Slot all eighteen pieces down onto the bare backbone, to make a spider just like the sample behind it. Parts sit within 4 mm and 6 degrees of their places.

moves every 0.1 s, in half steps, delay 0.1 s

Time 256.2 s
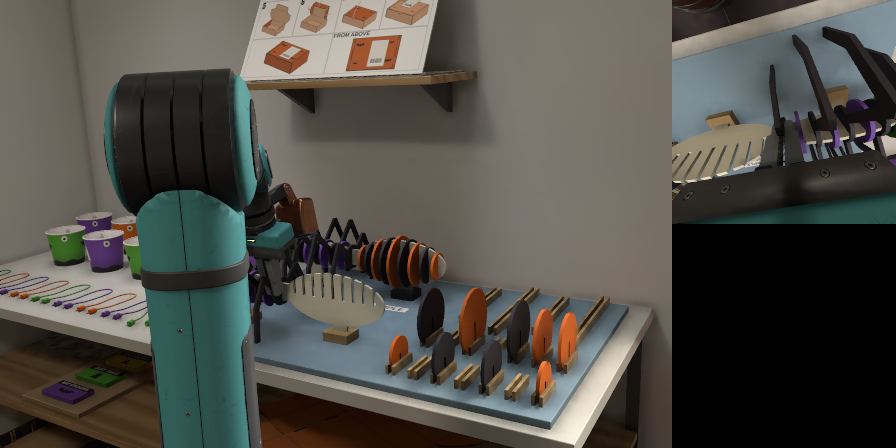C513 R468599548514597522416500554005

R504498495500500500510
R504498495500500500508
hold
hold
R499488498
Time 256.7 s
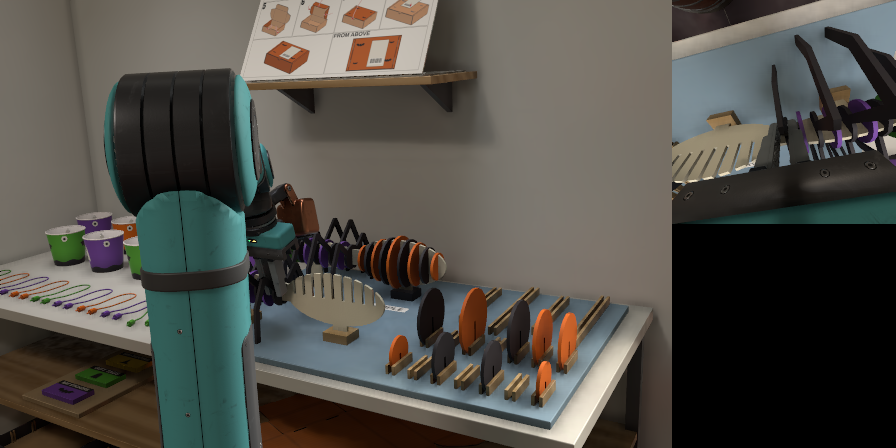C513 R469599547514597522416500554013

R500472500
R501446497
R501416497
R509402489
R525406476
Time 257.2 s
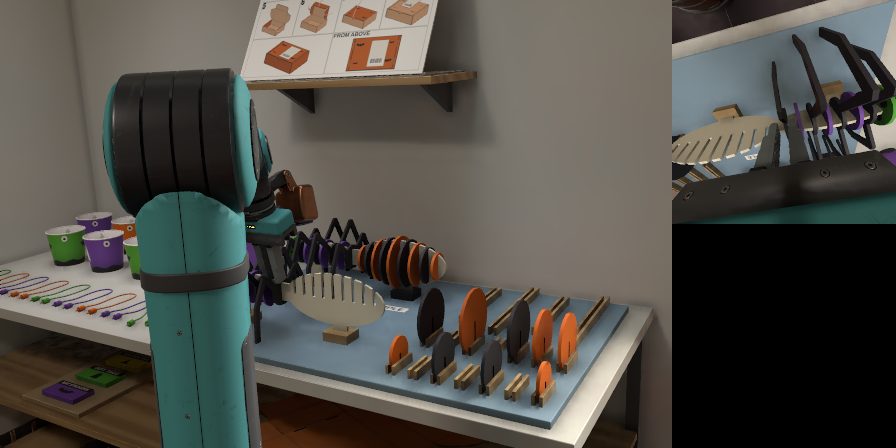C513 R469591548514597522416500554013

R551430454
R576458430
R597488411
R606510400
R611524396
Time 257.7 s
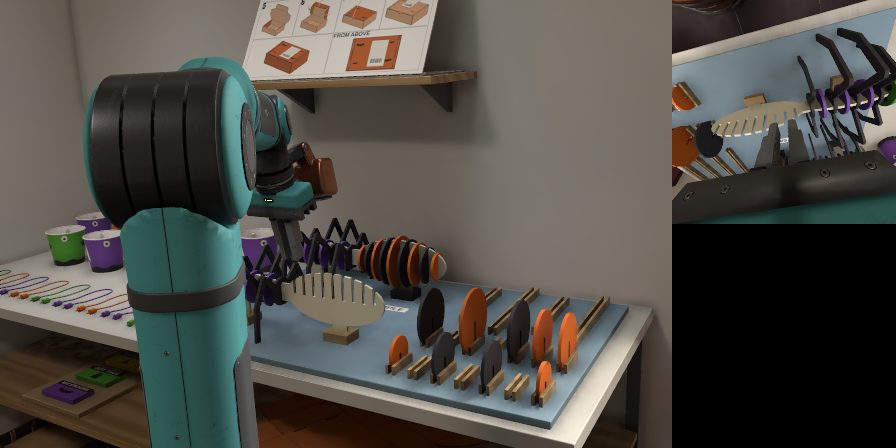C513 R480581537514597522416500554013

R609534397
R609540397
R609542397
R609544400
R605544402
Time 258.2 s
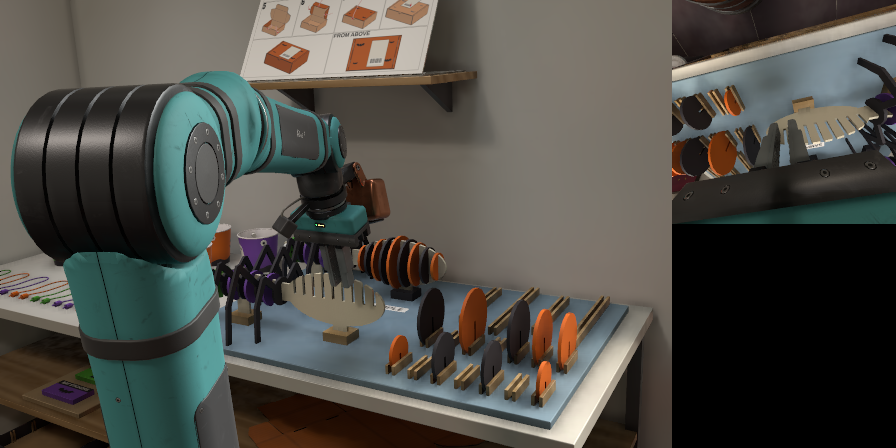C513 R498587518513597522416499554013

R595544412
R576546427
R552544448
R529542471
R513530487
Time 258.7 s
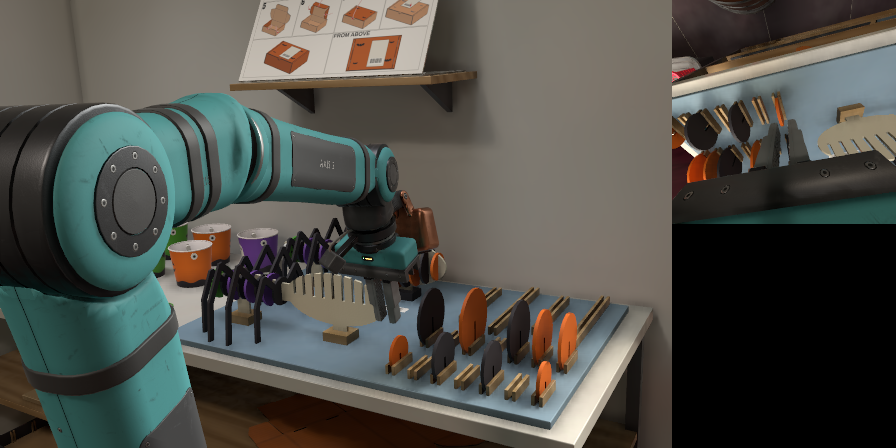C513 R515597501513597522416499554013

R504518495
hold
hold
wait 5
R497498499
hold
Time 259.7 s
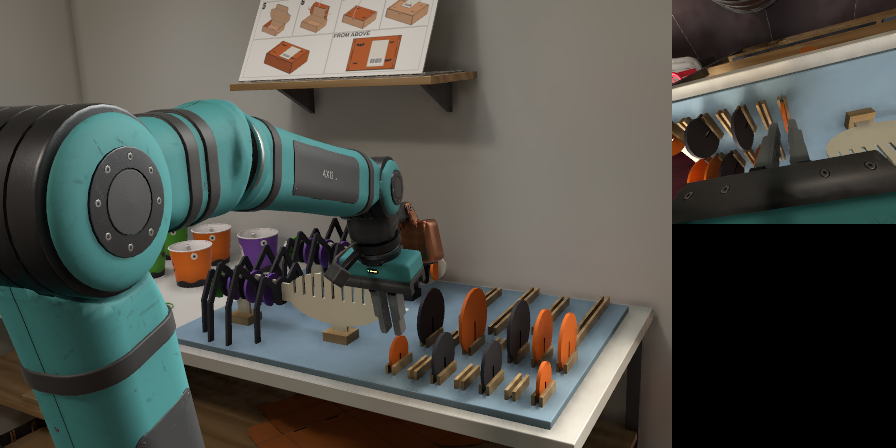C513 R516600500514597522416500554013

hold
hold
hold
R499508498500500500506
R499522498
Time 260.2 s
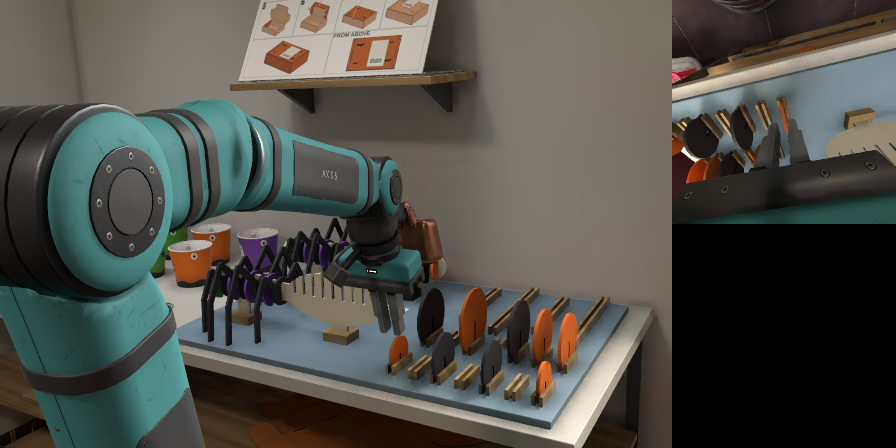C513 R516600500514597522416500554013

R499542498
R500556500
R500552500
R499540498
R499522498
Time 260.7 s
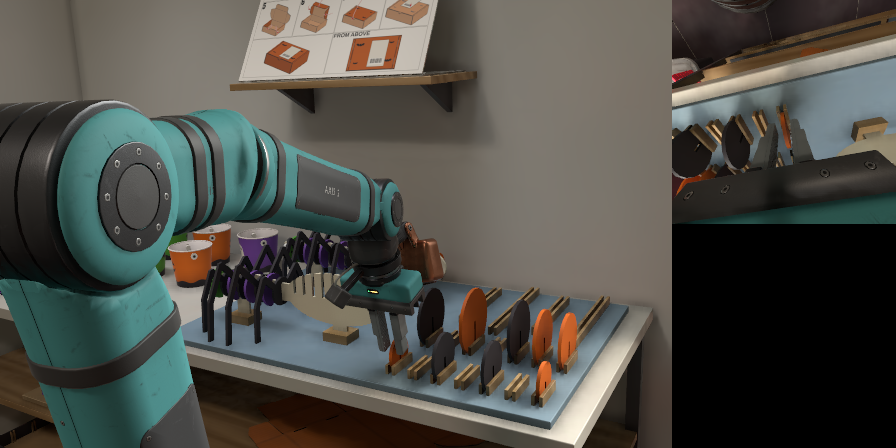C513 R516608500514597522416500554019

hold
hold
hold
hold
R499498498500500500482
hold
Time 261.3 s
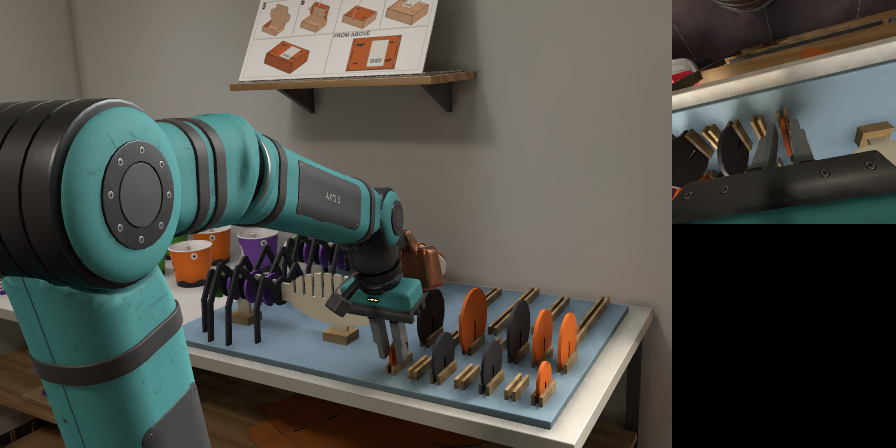C513 R516611500514597522416500554019

hold
hold
R501492497
R501478497
R499450498
R498416501
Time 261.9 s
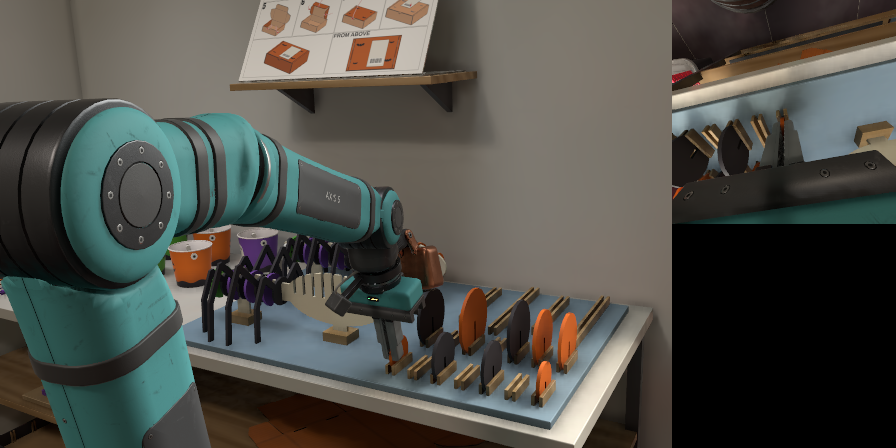C513 R516611500514597522416500554004

R488390511
R472378523
R453382541
R435398561
R419420576
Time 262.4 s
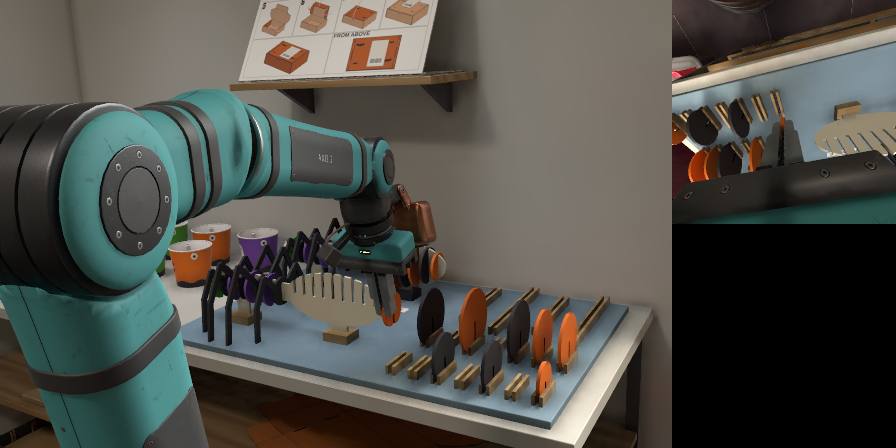C513 R513592503514597522416500554004

R407440587
R401458593
R398470595
R396478597
R396482597
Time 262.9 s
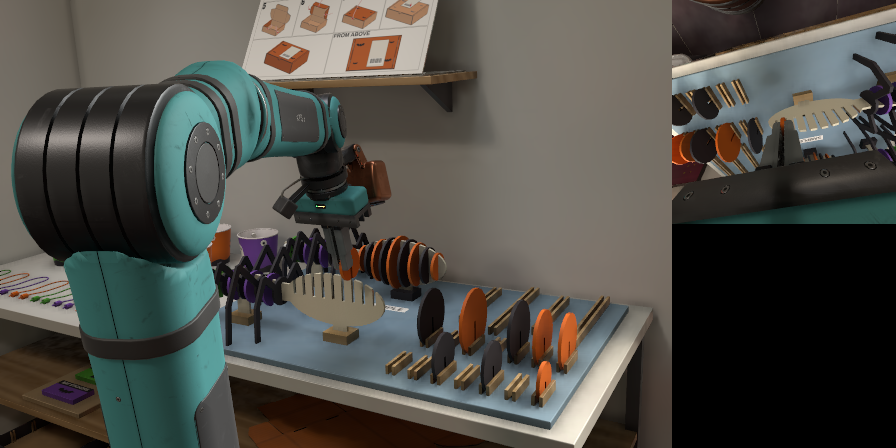C513 R497580520514597521416501554004

R400488591
R407496584499500503500
R424508570
R444520552
R464526532
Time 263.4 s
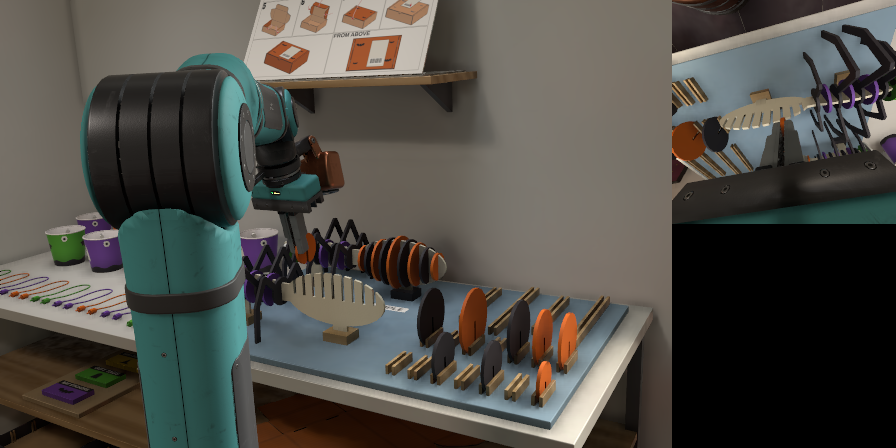C513 R480578539514597521416500554004

R481530515
R492526506
R497520499
R500512500
hold
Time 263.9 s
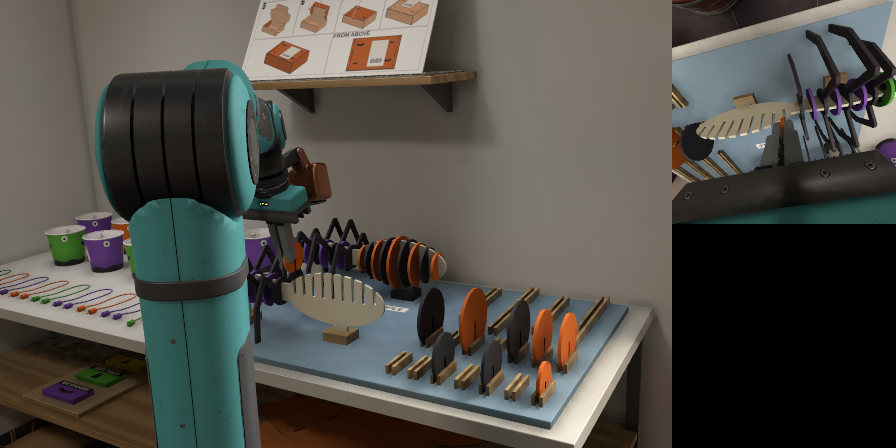C513 R475583544513597521416500554004

R501500497
hold
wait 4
R502496496
hold
hold
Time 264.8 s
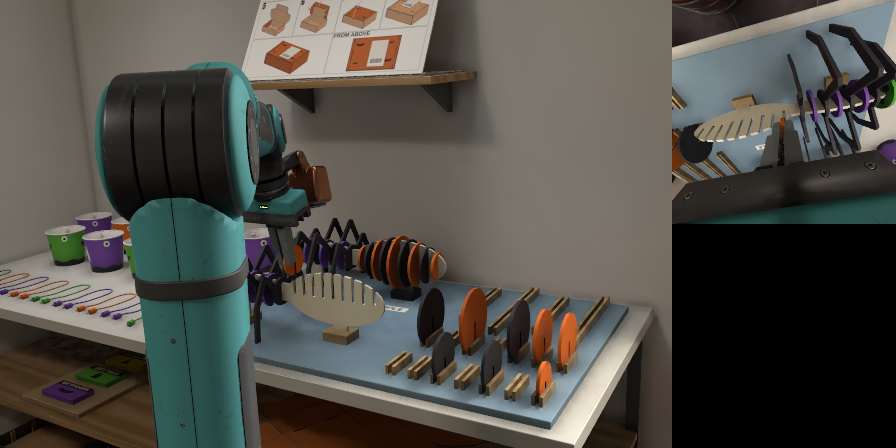C513 R475584544513597521416500554004

R502504496
R501514497502500499500
R501524497
R501532497
R501538497
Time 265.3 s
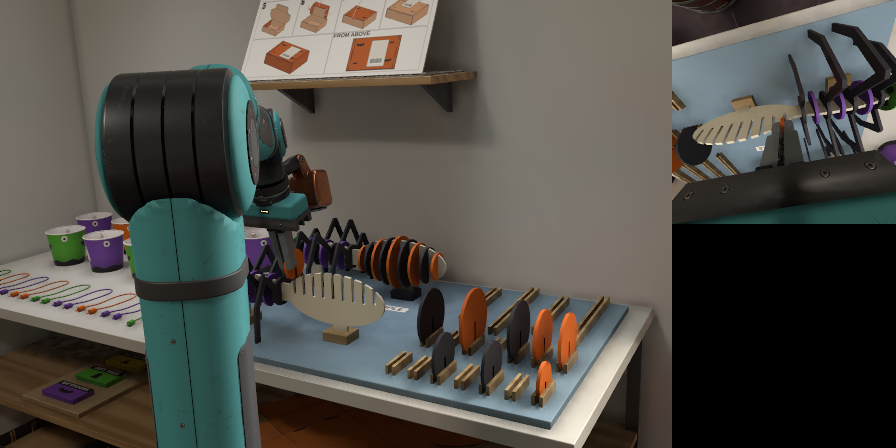C513 R475587544514597521416500554004

R501544497
R501548497
R501550497
R501542497
R502534496
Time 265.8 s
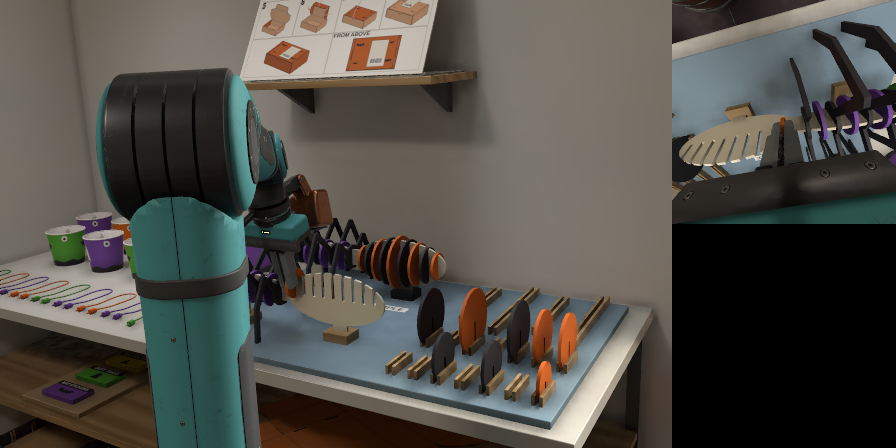C513 R475596544514597522416500554004

R502518496
hold
hold
hold
hold
R501498497500500500514
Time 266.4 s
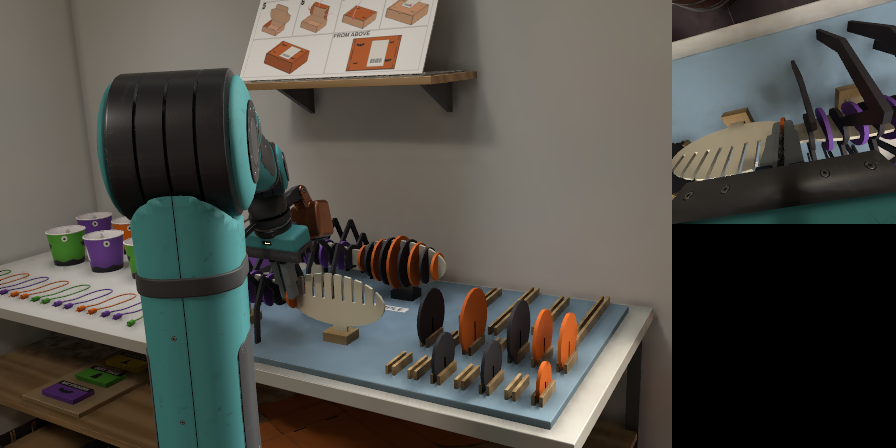C513 R475599544513597522416500554004

hold
R501498497
hold
R501488497
R501472497
R501442497
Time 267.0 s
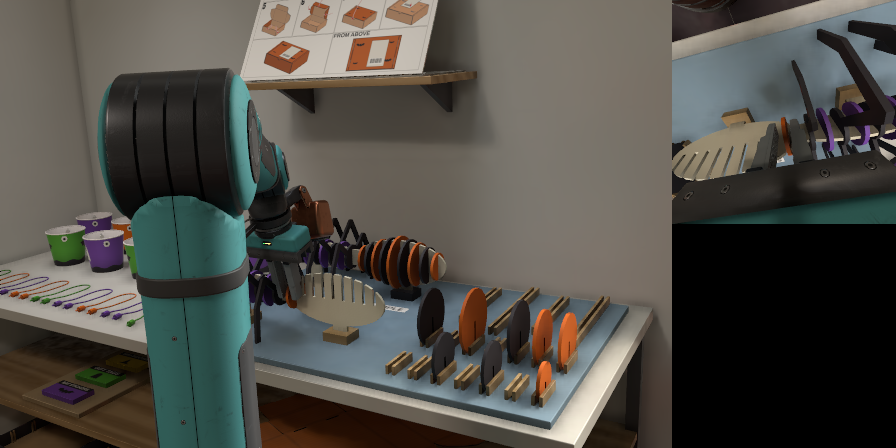C513 R475599543513597522416500554018

R501410497
R509390492
R519390482
R542410462
R570436439
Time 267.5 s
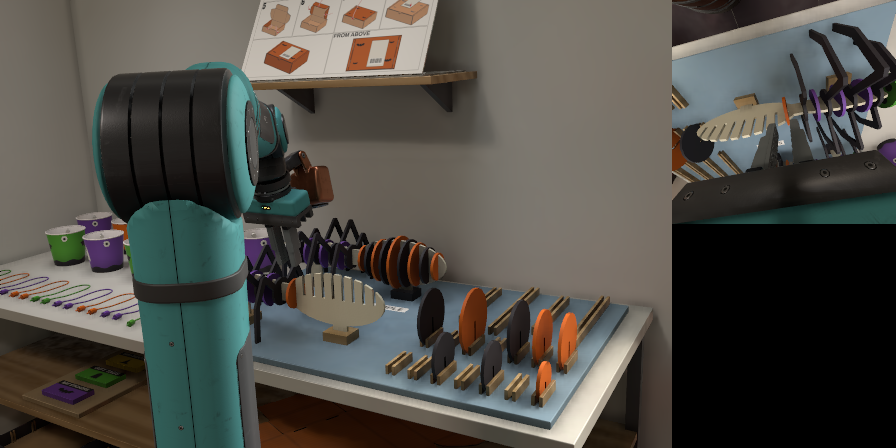C513 R477582542513597522416500554018

R594464417
R609490405
R613508400
R615522398
R615530398
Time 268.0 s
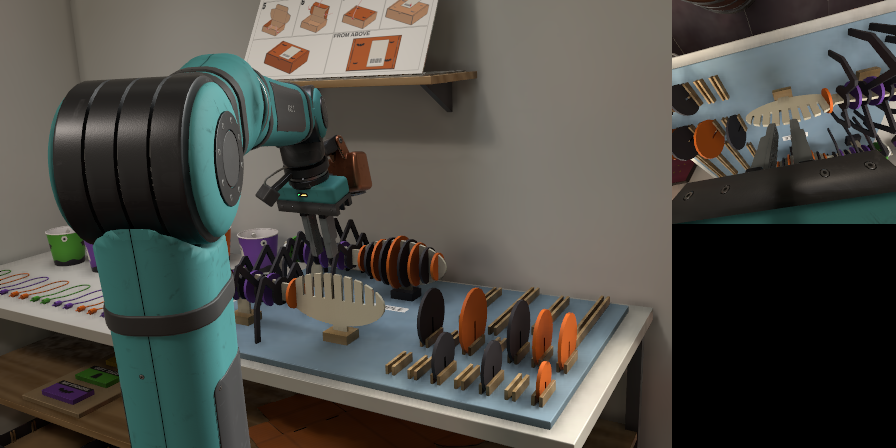C513 R494578526513597522416499554018

R615536398
R615538398501500497500
R613538400
R612538401
R608538403
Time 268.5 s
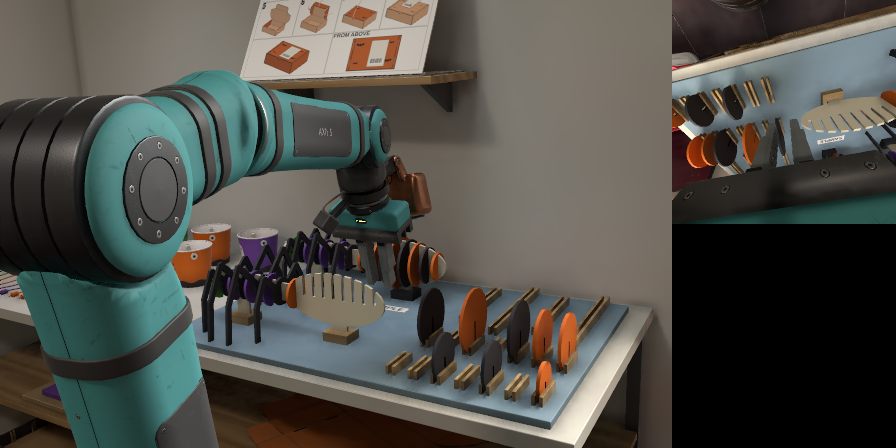C513 R515585506513597522416499554018

R596540414
R578542430
R554542451
R531538472
R514530486
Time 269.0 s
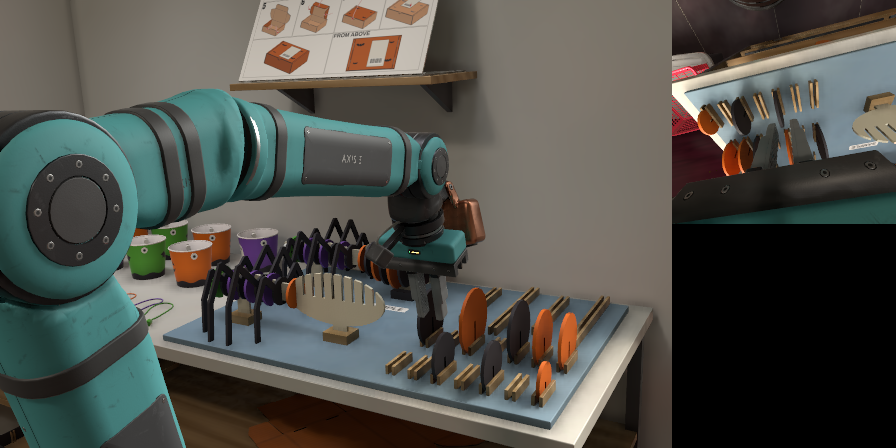C513 R531593491513596523416499554018

hold
R501508497
hold
hold
hold
hold
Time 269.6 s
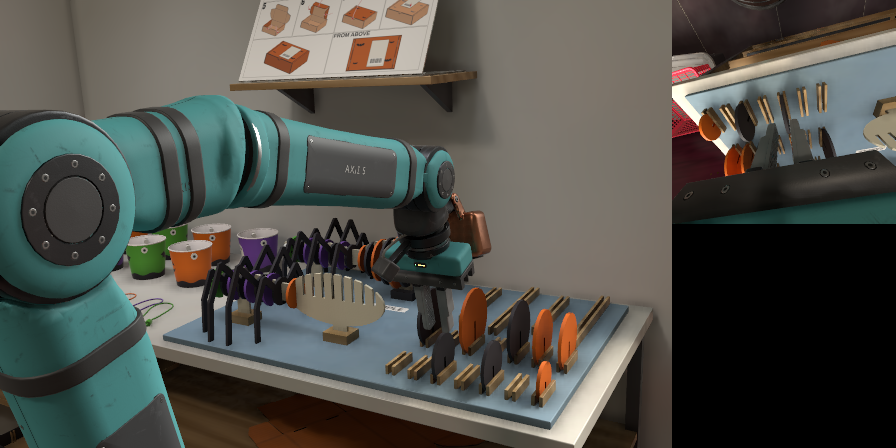C513 R532596489514596522416500554018

hold
R497498499
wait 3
R500498500
hold
hold
R499508498
R497522499
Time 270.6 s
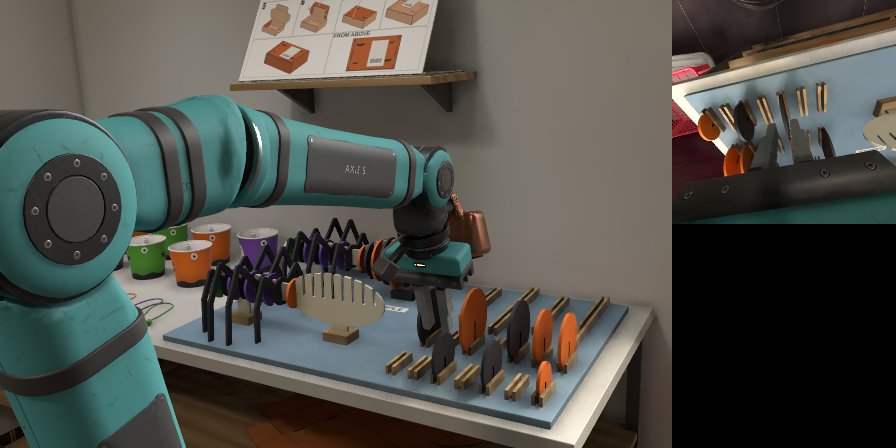C513 R532596490514597522416500554018

R497544499
R497558499
R499556498
R499542498
hold
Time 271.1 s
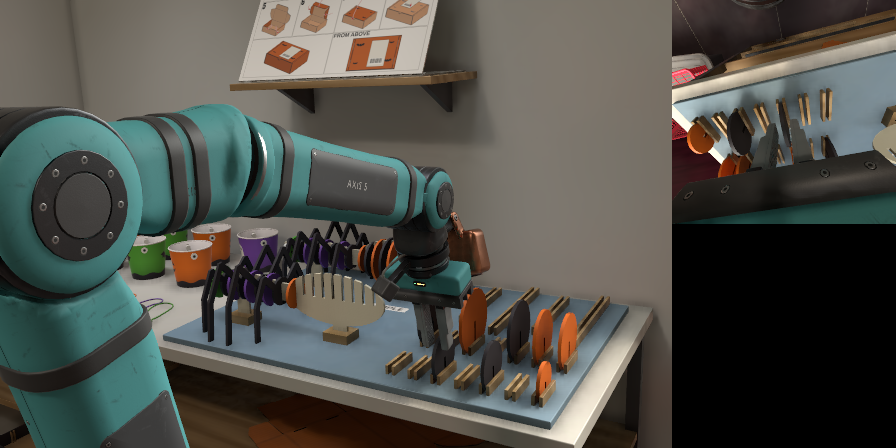C513 R532603490514597522416500554018

R499508498
hold
hold
hold
R499498498500500500482
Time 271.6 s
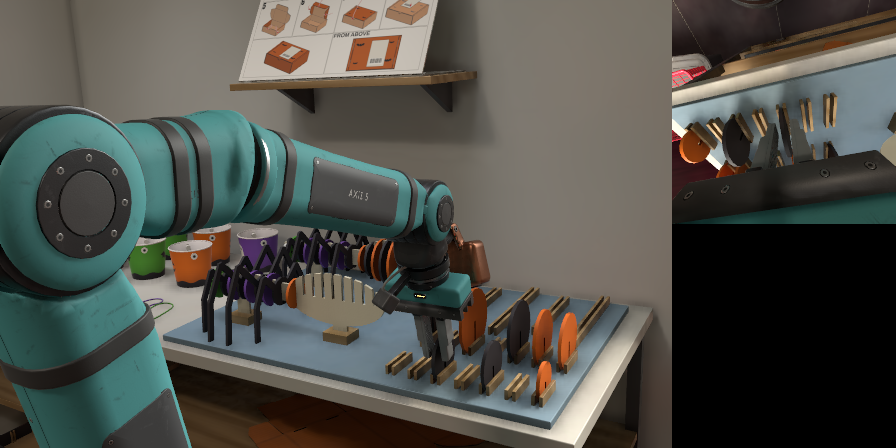C513 R532607490514596522416500554018

hold
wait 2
R499490498
R499476498
R499448498
R497416499
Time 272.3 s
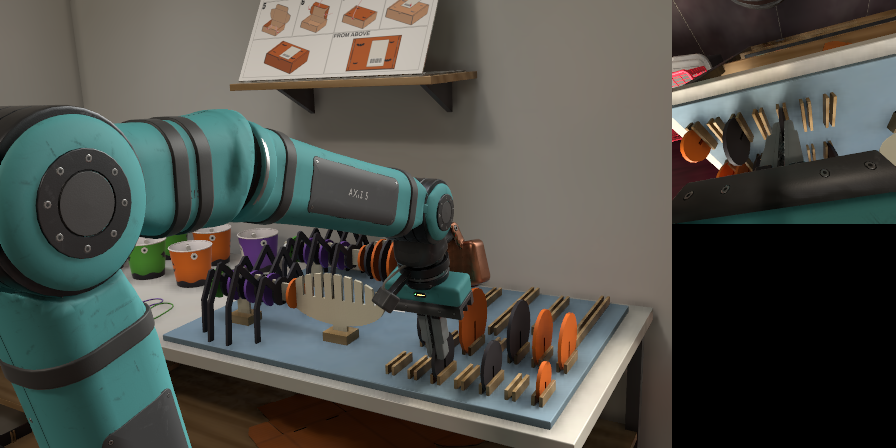C513 R532606490514597522416500554004

R490390507
R476374521
R455380540
R433396557
R414418573
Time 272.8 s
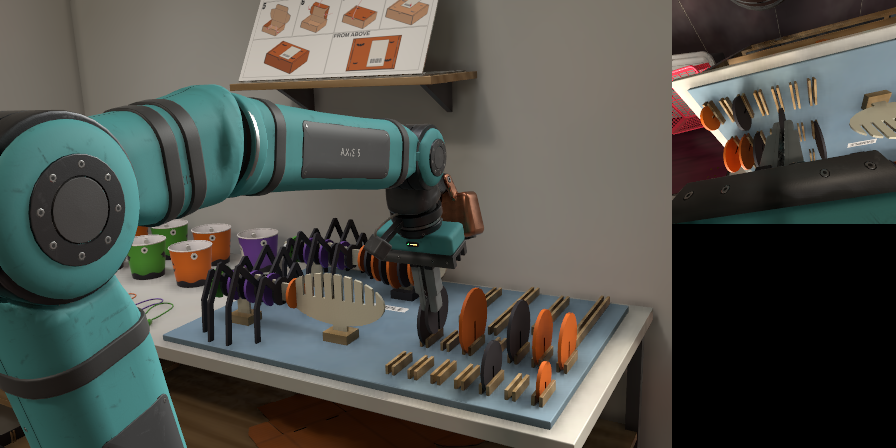C513 R530589492514596522416500554004

R403440582
R396458589
R391474593
R390486594
R388492595
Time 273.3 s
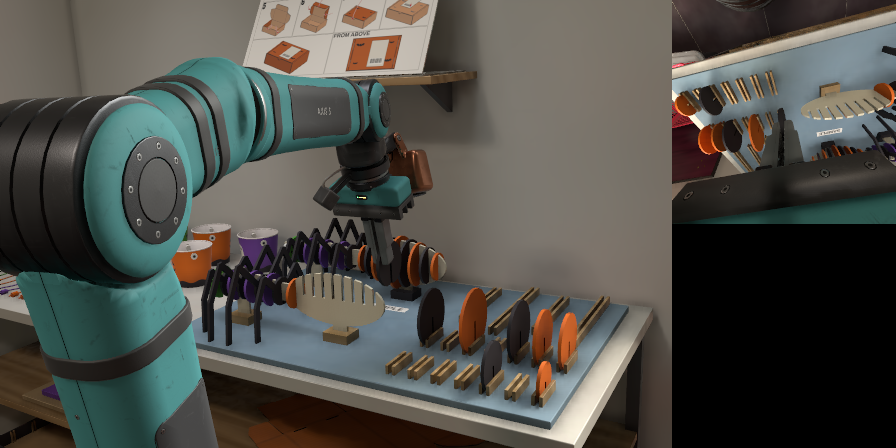C513 R512575509515597522416501554004

R388496595
R388498595
R391498593
R400498587
R414500573
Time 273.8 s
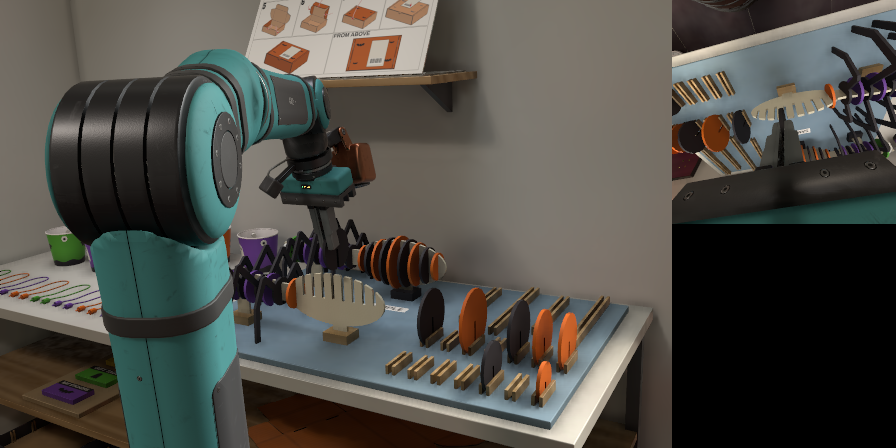C513 R492574529515597522416501554004

R433506555
R456514535
R476518518
R490518507
R497516502
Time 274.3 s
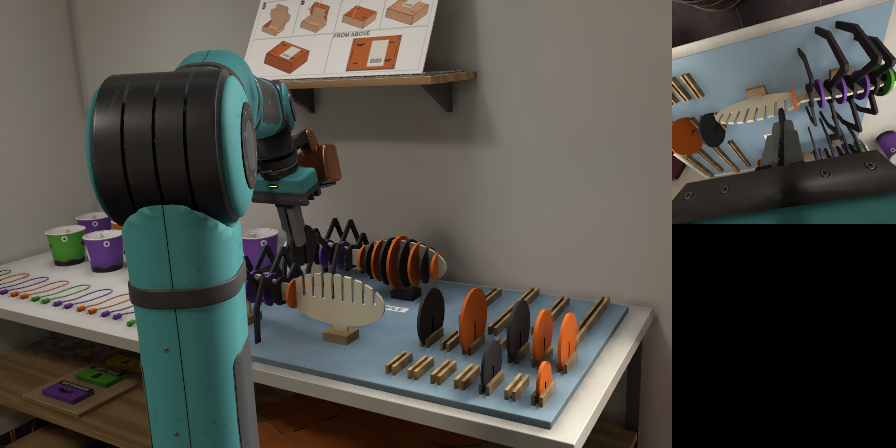C513 R480575540514597522416500554004

R500510500
hold
hold
hold
hold
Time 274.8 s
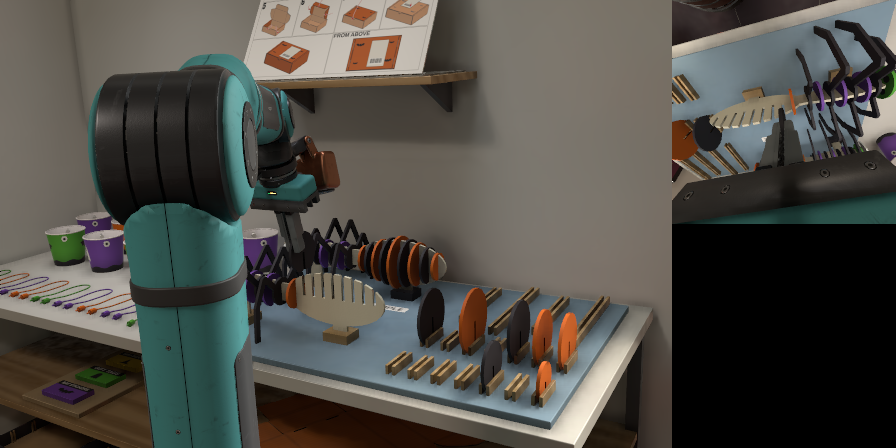C513 R479578541514597522416500554004

hold
hold
R502498496
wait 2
R502504496
R501512497
R501524497
R501530497
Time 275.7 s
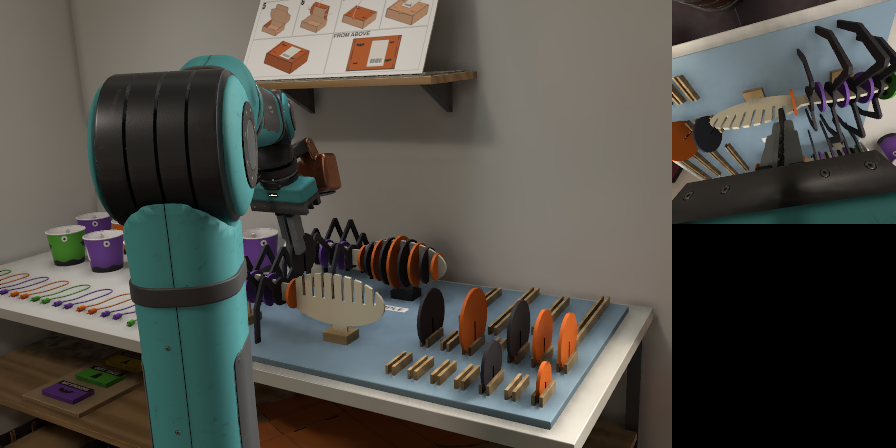C513 R480579541514597522416500554004

R501538497
R501544497501500502500
R501550497
R501552497
R501552497
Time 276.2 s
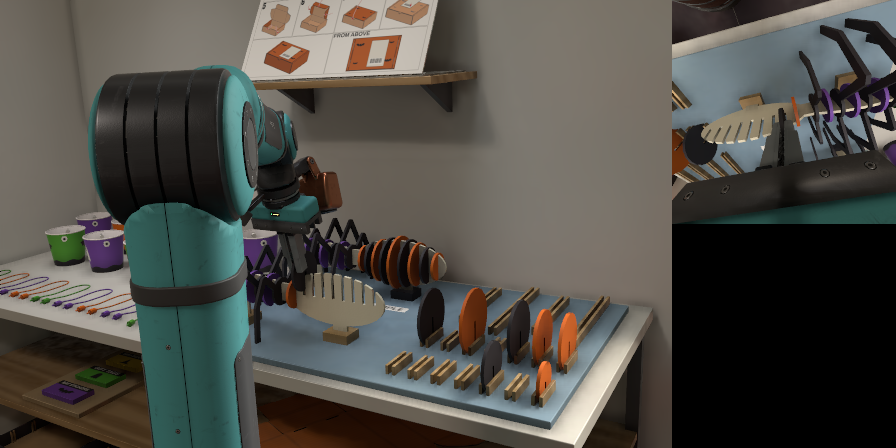C513 R480587541514597522416500554004

R499550496
R501542497
R502532496
R502518496
hold
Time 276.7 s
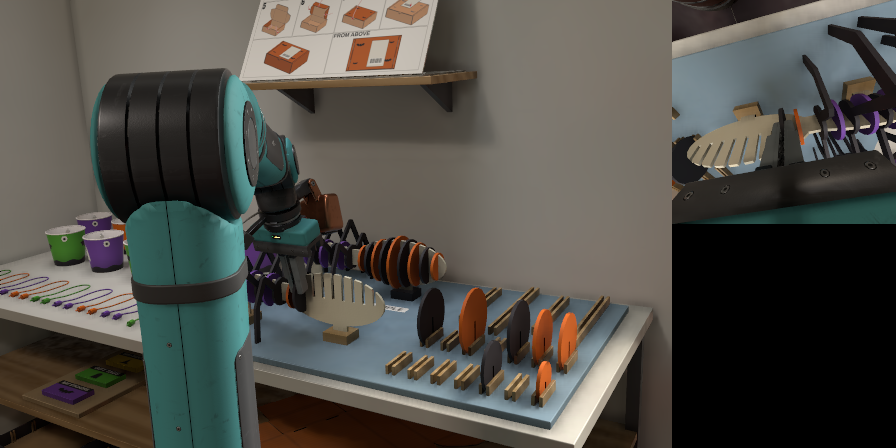C513 R479596541513597522416499554004

hold
hold
hold
R502498496500502500510
R502498496500502500509
hold
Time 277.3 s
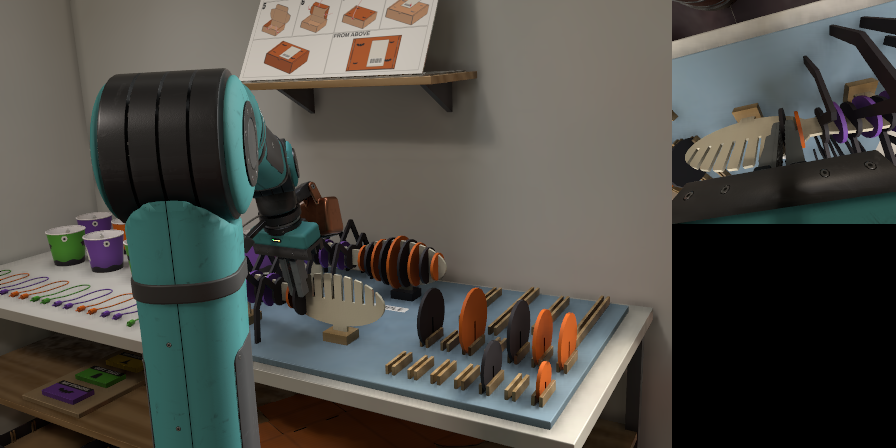C513 R479598541513597522415499553006

R501496497
R501488497
R501474497
R501446497
R501416497
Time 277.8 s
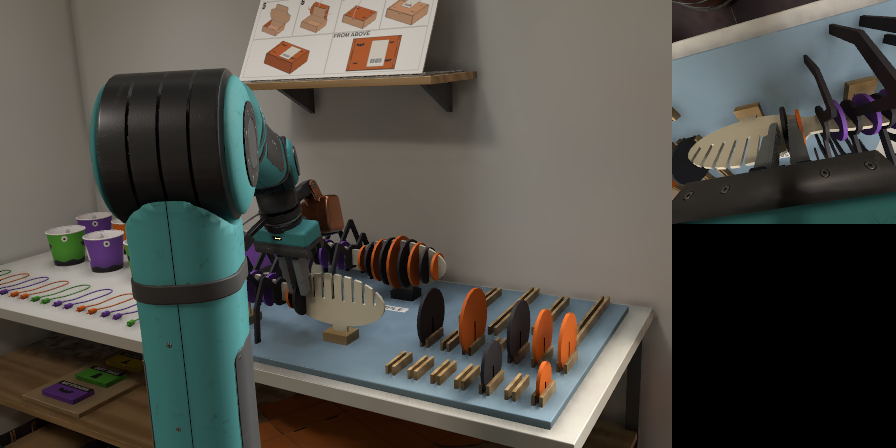C513 R480596541513597522416499554013

R511398495
R528398488
R556416476
R589440464
R616464451
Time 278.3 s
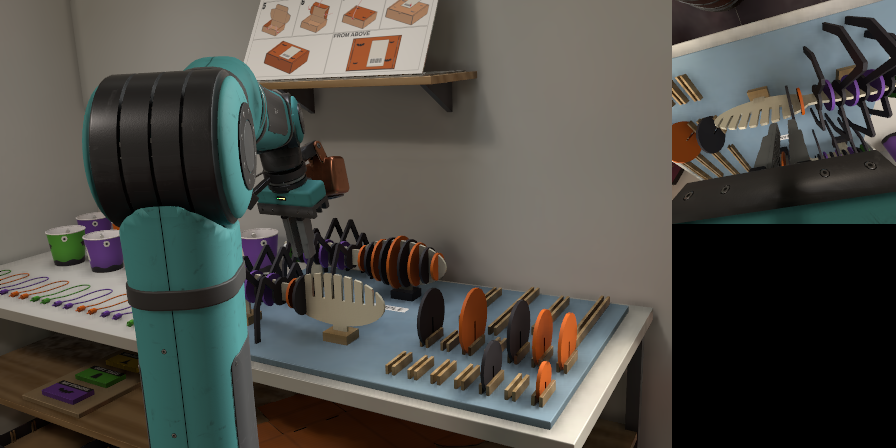C513 R483580539513597522416499554013

R632484445
R638500443499500498500
R639510442
R639518442
R639520442
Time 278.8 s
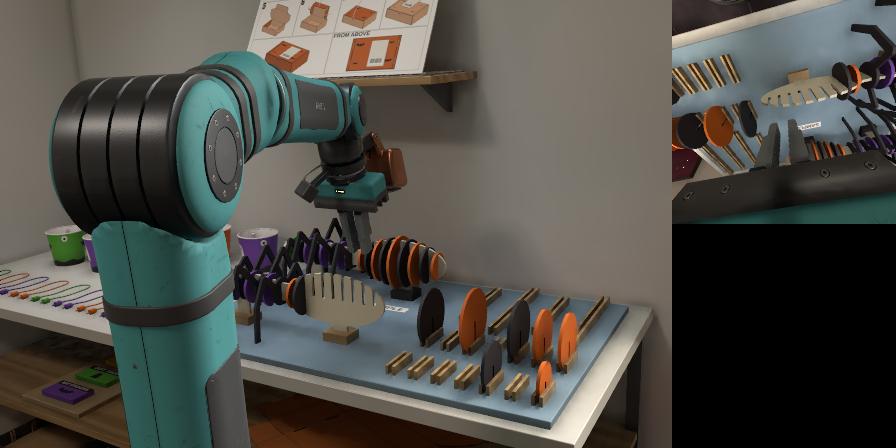C513 R509577527513597522416499554013

R639522442
R639522442
R639522442
R639522442
R639522442
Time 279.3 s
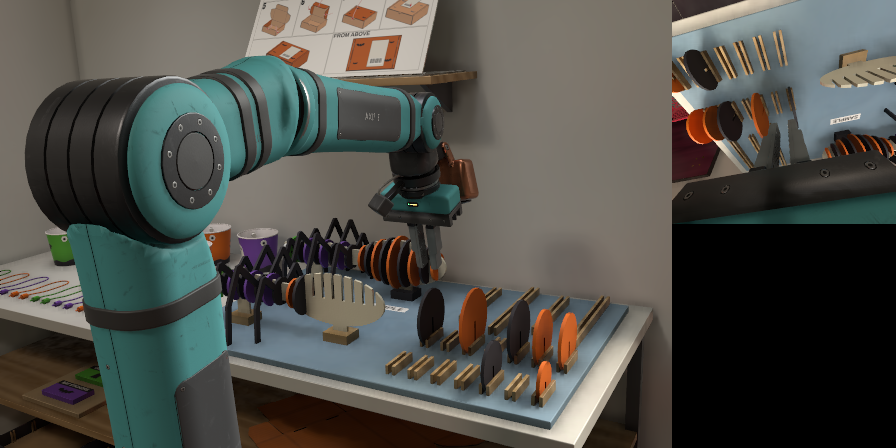C513 R535581515513597522416499554013

R639524442
R636524444
R630524446
R613526453
R590530461
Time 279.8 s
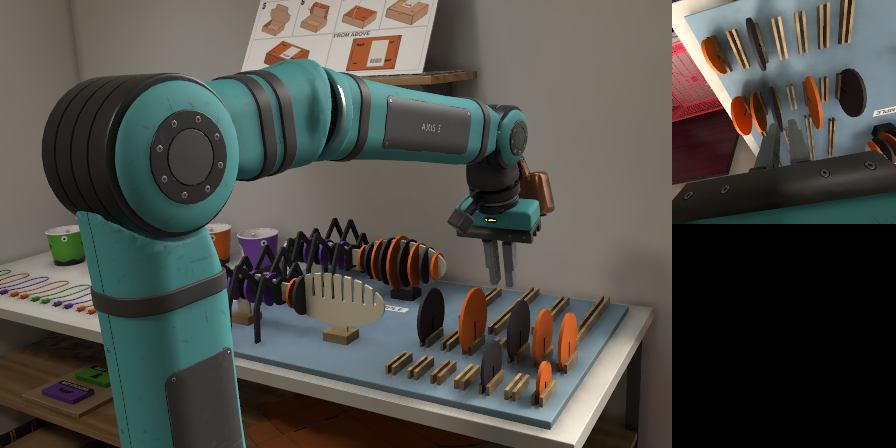C513 R561586503513597522416499554013

R560532474
R533532485
R514526493
hold
hold
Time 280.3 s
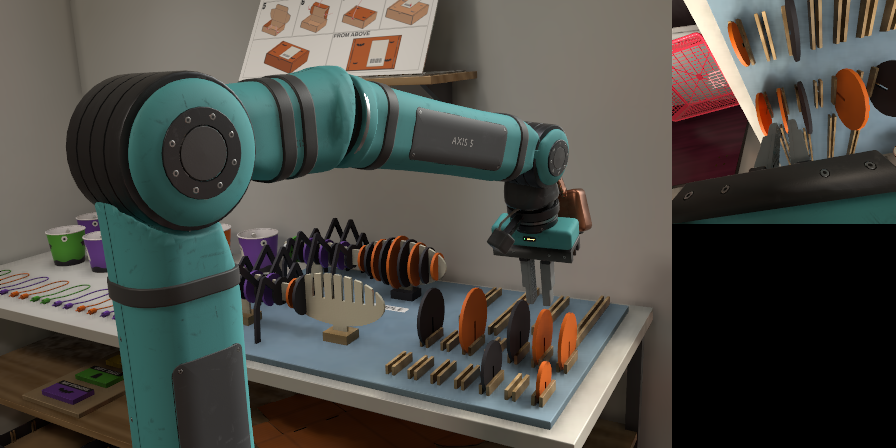C513 R571592499514597522416500554013

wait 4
R497498499
R496498501
hold
hold
hold
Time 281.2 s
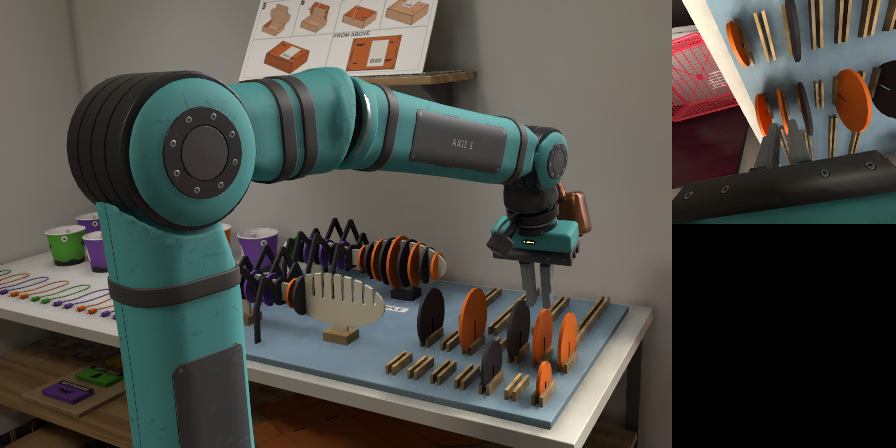C513 R571593499514597522416500554013

hold
R499508498500500500505
R499522498
R499544498
R499558498
R497556499
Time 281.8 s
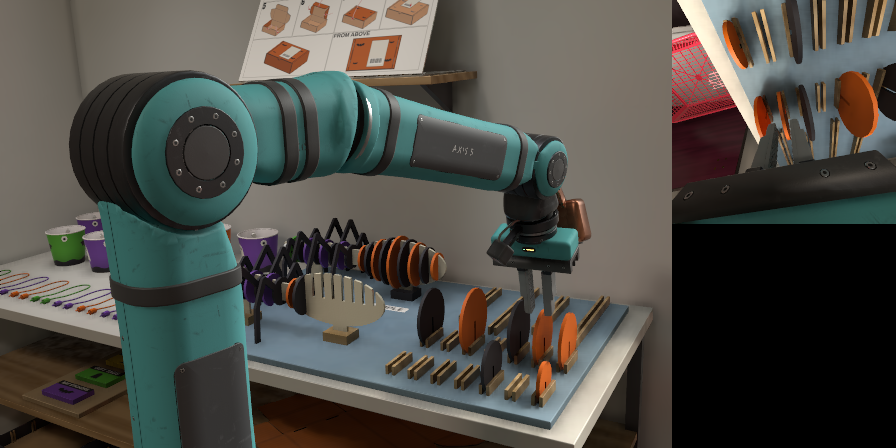C513 R571595499514597522416500554018

R497542499
hold
R499508498
hold
hold
